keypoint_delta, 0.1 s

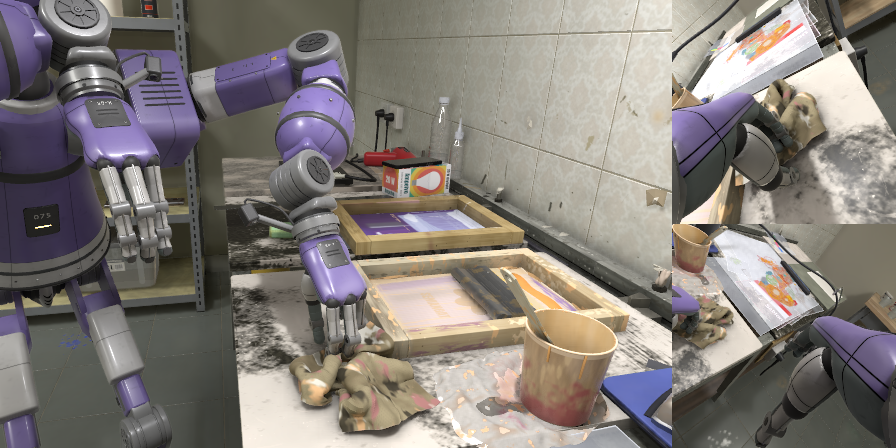R -206 187 488, 0 100 0, 62 0 -79, 96, tips 15 -12 123, 21 106 124, 4 106 125, -13 107 122. L -1 367 551, 0 100 -1, -51 1 86, 28, tips 15 -26 124, 24 -68 125, 7 -68 125, -10 -40 66. Camera 387, 1 34 94, 100 -3 0

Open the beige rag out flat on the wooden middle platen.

R500500500 L500504500503500496498500503t500500500i500500500m500500500r500501500
